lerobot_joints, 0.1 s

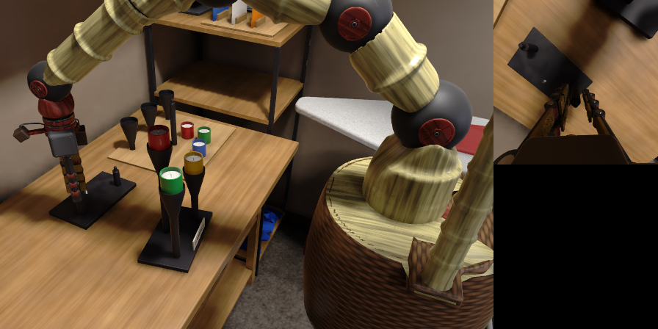R joints -8 46 22 62 0 50 148, 757 109 95, 0 0 -100, -65 76 0, 28. Torso joints 258. Base. Camera 141 703 728, 25 -78 -57, -94 -34 5
{"j1.pos": -8.4, "j2.pos": 45.9, "j3.pos": 21.9, "j4.pos": 61.9, "j5.pos": 0.3, "j6.pos": 49.9, "j7.pos": 148.0, "grip.pos": 21, "t1.pos": 257.5, "forward.pos": 0.0, "left.pos": 0.0, "turn_left.pos": 0.0}

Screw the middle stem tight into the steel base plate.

{"j1.pos": -8.4, "j2.pos": 46.1, "j3.pos": 21.8, "j4.pos": 61.7, "j5.pos": 0.2, "j6.pos": 50.2, "j7.pos": 118.0, "grip.pos": 21, "t1.pos": 257.5, "forward.pos": 0.0, "left.pos": 0.0, "turn_left.pos": 0.0}
